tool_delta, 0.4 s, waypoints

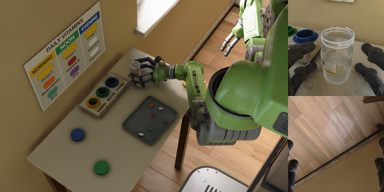R 450 1152 1159, 0 100 0, -93 0 -38, 126, tips 18 -74 147, 18 74 147, -18 74 147, -18 -74 147. L -38 1108 965, -93 26 24, 25 1 97, 70, tips 18 46 147, 18 -40 146, -18 -40 146, -18 40 146. Base. Camera 1144, 0 80 60, 100 0 0

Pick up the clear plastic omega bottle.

R500501500r500500500 L500501502500501499497t500496500i500499500m500499500r500500500 B500500500
